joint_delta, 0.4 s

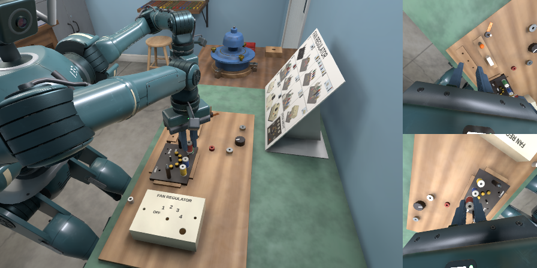R joints 117 6 -109 89 -62 76 -54, 420 37 103, 0 0 -100, -77 -64 0, 17. L joints 115 69 -95 123 108 -100 -82, 353 280 142, 0 -1 -100, 68 -73 1, 30. Torso joints 244. Base. Camera 560 -424 548, -17 74 -65, 98 20 -3

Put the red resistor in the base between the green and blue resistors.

R481470495501486474530497 B500500500
